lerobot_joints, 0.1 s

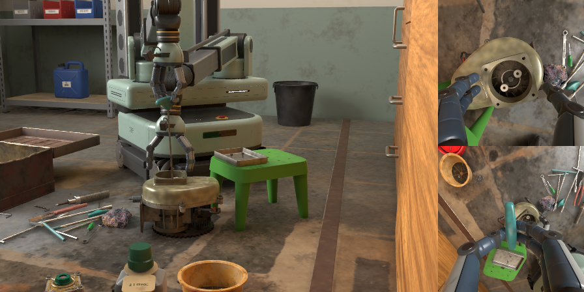R joints 17 101 238 0 -101 138, 669 -356 409, 0 0 -100, -91 -42 0, 10, tips 0 -14 144, 12 13 146, -12 13 146. L joints -44 82 246 -2 -71 93, 563 -316 197, 16 -11 -98, -66 -75 -2, 106, tips 0 63 146, 12 -61 147, -12 -61 147. Torso joints 18. Camera 1989 -900 585, -87 45 -21, 46 89 0
{"right_j1.pos": 16.7, "right_j2.pos": 101.1, "right_j3.pos": 238.4, "right_j4.pos": 0.1, "right_j5.pos": -101.0, "right_j6.pos": 138.2, "right_grip.pos": 8, "right_thumb_x.pos": 0.0, "right_thumb_y.pos": -13.6, "right_thumb_z.pos": 144.5, "right_index_x.pos": 11.5, "right_index_y.pos": 13.3, "right_index_z.pos": 146.1, "right_middle_x.pos": -11.5, "right_middle_y.pos": 13.3, "right_middle_z.pos": 145.9, "left_j1.pos": -44.1, "left_j2.pos": 82.3, "left_j3.pos": 246.1, "left_j4.pos": -1.9, "left_j5.pos": -71.3, "left_j6.pos": 92.9, "left_grip.pos": 84, "left_thumb_x.pos": 0.0, "left_thumb_y.pos": 62.5, "left_thumb_z.pos": 145.9, "left_index_x.pos": 11.5, "left_index_y.pos": -60.9, "left_index_z.pos": 146.6, "left_middle_x.pos": -11.5, "left_middle_y.pos": -60.5, "left_middle_z.pos": 146.5, "t1.pos": 17.6}

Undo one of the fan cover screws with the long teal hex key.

{"right_j1.pos": 16.7, "right_j2.pos": 101.1, "right_j3.pos": 238.4, "right_j4.pos": 0.1, "right_j5.pos": -101.0, "right_j6.pos": 138.2, "right_grip.pos": 0, "right_thumb_x.pos": 0.0, "right_thumb_y.pos": 13.4, "right_thumb_z.pos": 129.5, "right_index_x.pos": 11.5, "right_index_y.pos": -9.7, "right_index_z.pos": 135.1, "right_middle_x.pos": -11.5, "right_middle_y.pos": -8.3, "right_middle_z.pos": 136.2, "left_j1.pos": -44.0, "left_j2.pos": 81.2, "left_j3.pos": 247.4, "left_j4.pos": -2.1, "left_j5.pos": -70.2, "left_j6.pos": 93.4, "left_grip.pos": 76, "left_thumb_x.pos": 0.0, "left_thumb_y.pos": 54.5, "left_thumb_z.pos": 146.9, "left_index_x.pos": 11.5, "left_index_y.pos": -54.9, "left_index_z.pos": 147.6, "left_middle_x.pos": -11.5, "left_middle_y.pos": -54.5, "left_middle_z.pos": 147.5, "t1.pos": 17.6}
